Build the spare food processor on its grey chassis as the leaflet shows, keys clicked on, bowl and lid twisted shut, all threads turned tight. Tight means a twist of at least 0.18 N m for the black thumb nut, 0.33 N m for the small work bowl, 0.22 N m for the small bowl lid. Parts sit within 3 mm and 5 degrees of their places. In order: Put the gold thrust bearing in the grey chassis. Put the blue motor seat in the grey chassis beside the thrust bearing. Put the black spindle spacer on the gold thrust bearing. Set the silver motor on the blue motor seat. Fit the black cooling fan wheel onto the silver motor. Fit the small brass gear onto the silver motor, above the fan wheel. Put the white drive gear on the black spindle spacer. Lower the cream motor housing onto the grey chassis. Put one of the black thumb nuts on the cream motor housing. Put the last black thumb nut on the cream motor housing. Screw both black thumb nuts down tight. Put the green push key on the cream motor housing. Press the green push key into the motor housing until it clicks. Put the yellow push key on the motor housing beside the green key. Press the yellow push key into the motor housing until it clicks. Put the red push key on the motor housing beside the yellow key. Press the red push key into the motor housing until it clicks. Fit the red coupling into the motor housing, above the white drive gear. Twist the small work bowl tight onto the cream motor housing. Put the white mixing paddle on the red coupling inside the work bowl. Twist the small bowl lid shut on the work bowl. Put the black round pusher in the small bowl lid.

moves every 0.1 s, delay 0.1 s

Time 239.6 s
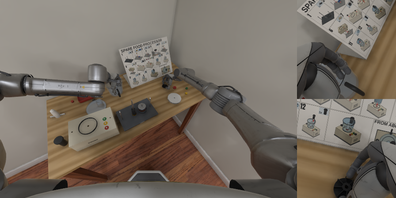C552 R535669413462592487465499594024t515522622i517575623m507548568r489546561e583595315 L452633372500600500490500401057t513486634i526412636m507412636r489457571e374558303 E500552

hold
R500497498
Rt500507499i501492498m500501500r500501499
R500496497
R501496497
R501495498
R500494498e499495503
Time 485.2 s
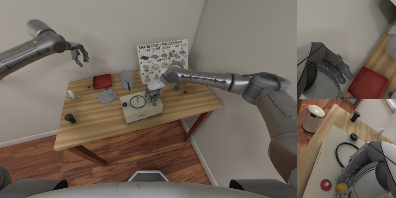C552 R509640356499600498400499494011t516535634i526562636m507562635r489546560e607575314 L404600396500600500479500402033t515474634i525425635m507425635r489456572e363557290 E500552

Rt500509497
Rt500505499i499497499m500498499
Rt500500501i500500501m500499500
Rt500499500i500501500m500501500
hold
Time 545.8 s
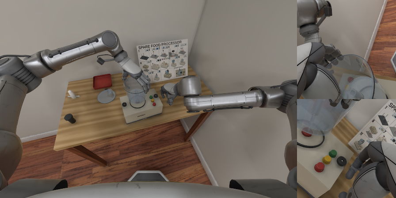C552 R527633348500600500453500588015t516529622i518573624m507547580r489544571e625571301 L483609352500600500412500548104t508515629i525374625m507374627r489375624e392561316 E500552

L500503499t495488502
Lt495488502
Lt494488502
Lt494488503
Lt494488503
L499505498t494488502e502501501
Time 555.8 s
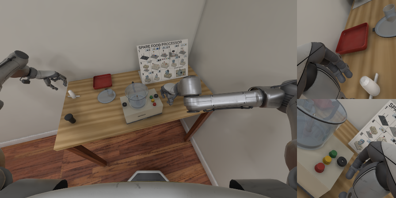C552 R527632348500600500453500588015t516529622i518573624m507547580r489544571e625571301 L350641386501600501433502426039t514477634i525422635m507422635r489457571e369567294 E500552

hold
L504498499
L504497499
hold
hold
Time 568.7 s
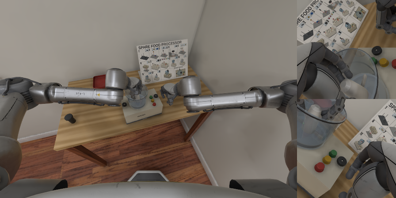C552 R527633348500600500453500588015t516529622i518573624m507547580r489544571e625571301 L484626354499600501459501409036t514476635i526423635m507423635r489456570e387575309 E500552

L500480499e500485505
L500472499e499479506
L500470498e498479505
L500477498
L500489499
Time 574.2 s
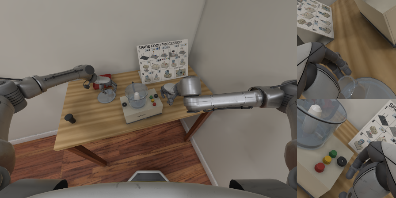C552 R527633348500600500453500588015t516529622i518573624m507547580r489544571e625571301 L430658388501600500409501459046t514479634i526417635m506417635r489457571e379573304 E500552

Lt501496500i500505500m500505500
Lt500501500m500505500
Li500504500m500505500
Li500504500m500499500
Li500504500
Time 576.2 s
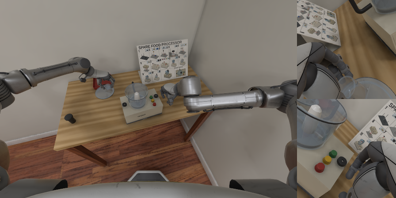C552 R527633348500600500453500588015t516529622i518573624m507547580r489544571e625571301 L431639387501600501409501458036t514477634i526426635m507424635r489455561e373559301 E500552

L513450494499497500500t500485497i499507499m500507498e496474499
L517451492499496500500t500485497e497474499
L522454490500494500500t500486497
L527457487500493500500t500486497
L533463485500491499500t500486497
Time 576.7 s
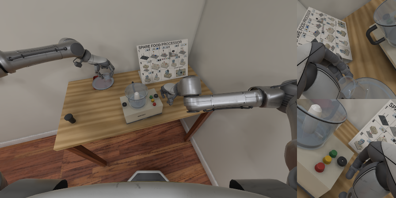C552 R527632348500600500453500588015t516529622i518573624m507547580r489544571e625571301 L440612383500600501413501451035t514477634i526426636m507425635r489453560e370544299 E500552

L538470482500490499500t500486497
L542477480500489500500t500486497
L545483479500488500500t500486497
L546486479499487499500t500486497
L547487479500487499500t500486497
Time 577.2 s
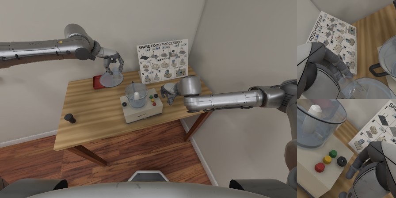C552 R527632348500600500453500588015t516529622i518573624m507547580r489544571e625571301 L461599374500600501425501434035t514477634i526426636m507425635r489453560e373540303 E500552

L547489479500487500500t500486497
L546492478500488500500t500486497e526506524
L544499479500488500500t500486497e530508525
L541506481500489500500t500486497
L528516486500492499500t500486497
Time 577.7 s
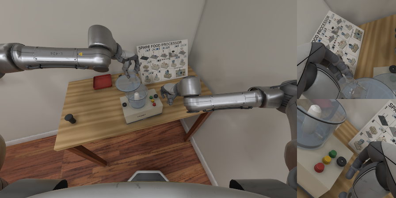C552 R527633348500600500453500588015t516529622i518573624m507547580r489544571e625571301 L485597363500600501442501418035t514477634i526426636m507425635r489453560e387545315 E500552

L513520493t499486497
L503515497500499500500t499486497
Lt499486497
L499500498t499486497
L500499498t499486497
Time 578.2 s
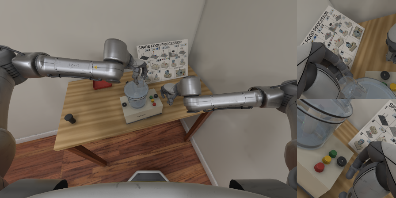C552 R527633348500600500453500588015t516529622i518573624m507547580r489544571e625571301 L491604360501600501447502415035t514477634i526426636m507425635r489453560e390551316 E500552

Lt499486497
Lt499486497
Lt499486497
Lt499486497
Lt499486497
Lt499486497
L499499498t499486497
Lt499486497
Lt499486497
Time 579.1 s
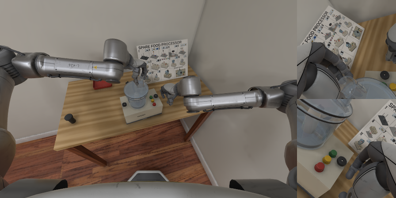C552 R527633348500600500453500588015t516529622i518573624m507547580r489544571e625571301 L491604360501600501447501415035t514477634i526426636m507425635r489453560e390551316 E500552

Lt499486497
Lt499486497
Lt499486497
L499500499t499486497
L499502499500499500500t499486497
L499504498t498486497
L500504498500499500500t498486497
L500504499t498486497
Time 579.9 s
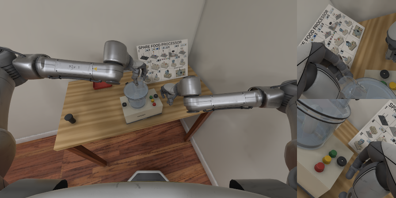C552 R527633348500600500453500588015t516529622i518573624m507547580r489544571e625571301 L490605360501600501448501415035t514477634i526426636m507425635r489453560e390552316 E500552

L500505499t498486497
L500504498t498486497
Lt498486497
Lt498487497
Lt498487497
Lt498487497
Lt499478494i499511496m500511496
L500499498500501500500t500468490i498516495m499516494
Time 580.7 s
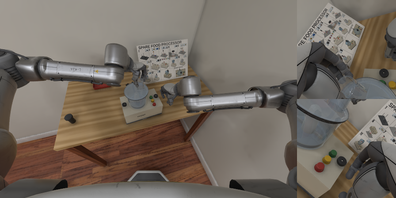C552 R527633348500600500453500588015t516529622i518573624m507547580r489544571e625571301 L490607360501600501448502415035t514476634i526426635m507424635r489453560e390554316 E500552

L500499498500503500500t501468490
L501499498500504500500t501467489i498517495m499517494
L501499497500507500500t501467489
L502499496500511500500t500467489
L503499495500514500500t500467489
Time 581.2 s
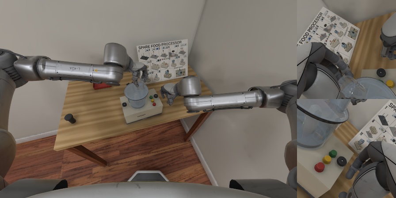C552 R527633348500600500453500588015t516529622i518573624m507547580r489544571e625571301 L491607359500600501438501421033t514475634i527426635m506425635r489453560e389553316 E500552

L503499494500517500500t500467489e496489498
L503499494500518499500t500467489
L502499494500517499500t500467489
L502499494500515500500t500467489
L502499494500513500500t500467489
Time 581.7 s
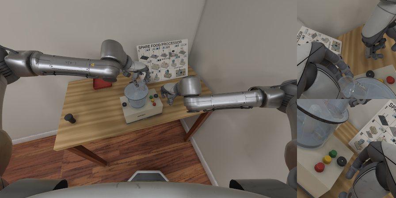C552 R527632348500600500453500588015t516529622i518573624m507547580r489544571e625571301 L493607357501600501417501444033t514475634i527426635m506425635r489453560e387547315 E500552

L501499495500510500500t500467489
L501499496500507500500t500467489
L501499497499507500500t500467489
L501499497499507500500t500467489
L500499497500508500500t500467489m501517494
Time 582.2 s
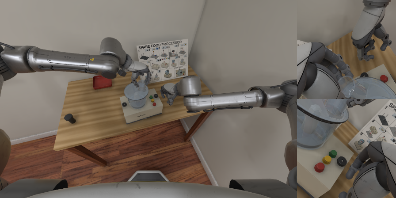C552 R527633348500600500453500588015t516529622i518573624m507547580r489544571e625571301 L493607356501600500410501456033t514475634i526426635m505425635r489453560e387544315 E500552

L500499497500509500500t500467489
L500499497500507500500t499467489
L500499498500504500500t499467489m501518493
Lt499467489
Lt499467489
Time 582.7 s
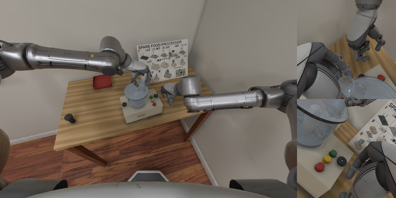C552 R527632348500600500453500588015t516529622i518573624m507547580r489544571e625571301 L493607356501600500407501464034t514475634i526427635m506424635r489453560e387543315 E500552

Lt499467489
L500500498t499483496i498508498m501509497
Lt500499500i500500501m500501500
Lt500501500i500499500m500499500
hold
Lt500500499i500499500m500499500
L500499499t500501500i500499500
Lt499504500i500495500m500496500
Lt499508500i500492500m501492500r500502505
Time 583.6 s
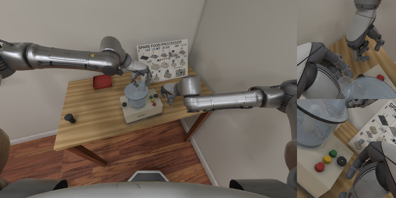C552 R527633348500600500453500588015t516529622i518573624m507547580r489544571e625571301 L493607356501600500406501465039t514478634i527424635m505422636r489453560e388543315 E500552

Lt499506500i499492500m501493500r500503507
Lt500502500m501497500r500503507
Lr500501506
hold
L500493499
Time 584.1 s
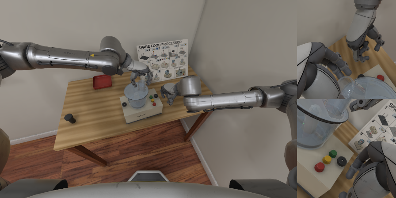C552 R527632348500600500453500588015t516529622i518573624m507547580r489544571e625571301 L493607356501600500406501465052t513483634i526416635m507415636r489457570e388543315 E500552

L500483498r500500501
L500475498e500483499
L500474498e501481499
L500480499
hold
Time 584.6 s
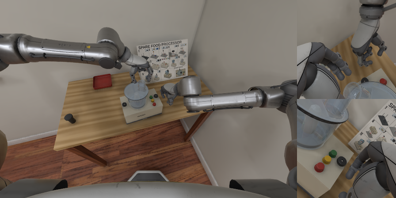C552 R527633348500600500453500588015t516529622i518573624m507547580r489544571e625571301 L493597356501600501406501465052t513483634i526416635m507415636r489457571e387535314 E500552

L500497499
hold
hold
L489493497t500503500i500497500m500497500
L476489494
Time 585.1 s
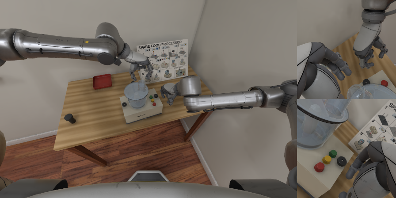C552 R527633348500600500453500588015t516529622i518573624m507547580r489544571e625571301 L493596356501600500406501465052t513483634i526416635m507415636r489457571e386534313 E500552

L462496492
L453507491500499500500
L451513491
L452516490e472501470
L453518491e475499470
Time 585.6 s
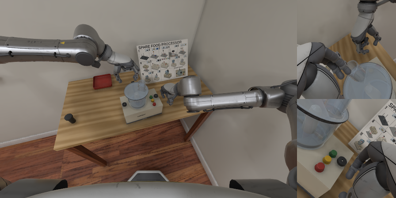C552 R527632348500600500453500588015t516529622i518573624m507547580r489544571e625571301 L471598353502600501407502464057t513486634i526413635m507412636r489457571e370533298 E500552

L454519491499499500500e478500471
L454519490
L454518490500499501500
L454518491
L453518491
